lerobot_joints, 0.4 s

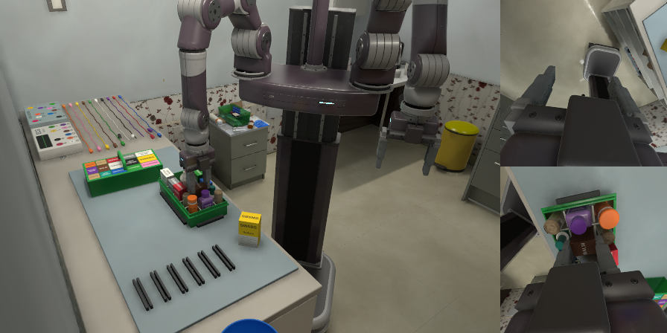R joints 15 33 53 92 -6 2 -59, 343 -264 109, 0 0 -100, 77 -64 0, 40. L joints 16 11 32 107 0 30 -16, 376 278 299, -1 0 -100, 0 -100 0, 94. Torso joints 870. Base. Camera 1185 134 718, -83 -24 -50, -28 96 2
{"right_j1.pos": 14.7, "right_j2.pos": 33.4, "right_j3.pos": 52.7, "right_j4.pos": 91.9, "right_j5.pos": -6.4, "right_j6.pos": 2.0, "right_j7.pos": -58.8, "right_grip.pos": 43, "left_j1.pos": 15.7, "left_j2.pos": 11.0, "left_j3.pos": 32.1, "left_j4.pos": 107.2, "left_j5.pos": -0.1, "left_j6.pos": 29.9, "left_j7.pos": -15.6, "left_grip.pos": 100, "t1.pos": 870.2, "forward.pos": 0.0, "left.pos": 0.0, "turn_left.pos": 0.0}

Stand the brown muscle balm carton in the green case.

{"right_j1.pos": 14.6, "right_j2.pos": 33.4, "right_j3.pos": 53.0, "right_j4.pos": 91.7, "right_j5.pos": -6.3, "right_j6.pos": 2.0, "right_j7.pos": -58.3, "right_grip.pos": 67, "left_j1.pos": 15.7, "left_j2.pos": 11.0, "left_j3.pos": 32.1, "left_j4.pos": 107.2, "left_j5.pos": -0.1, "left_j6.pos": 29.9, "left_j7.pos": -15.6, "left_grip.pos": 100, "t1.pos": 870.2, "forward.pos": 0.1, "left.pos": 0.1, "turn_left.pos": 0.0}
